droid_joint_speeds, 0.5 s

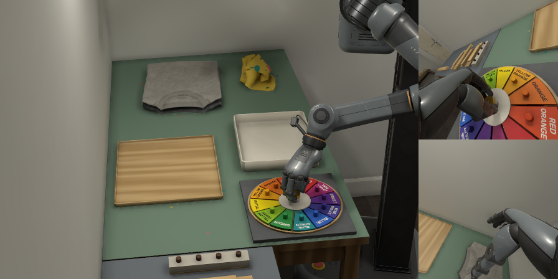R joints 107 33 -67 71 -106 88 -120, 589 91 488, 0 0 -100, 100 0 0, 96, tips 17 -13 122, 29 106 123, 6 107 125, -18 107 121. L joints -58 28 5 131 -9 -58 77, 220 486 53, 0 0 -100, -47 -88 0, 19, tips 21 -29 123, 25 -64 124, 6 -65 124, -13 -42 57. Torso joints 717. Base. Camera 129 2055 1189, 17 -83 -52, -98 -18 -3

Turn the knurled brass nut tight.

[0.00, 0.00, 0.00, 0.00, 0.00, 0.00, 0.00, 0.00, 0.000, 0.000, 0.000, 0.000, 0.000, 0.000, 0.000, 0.000, 0.000, 0.000, 0.000, 0.000, 0.01, 0.01, 0.00, 0.00, 0.00, -0.01, -0.01, 0.65, -0.003, 0.020, 0.001, 0.003, -0.022, 0.001, 0.000, -0.017, -0.001, 0.000, 0.001, 0.007, 0.000, 0.000, 0.000, 0.002]
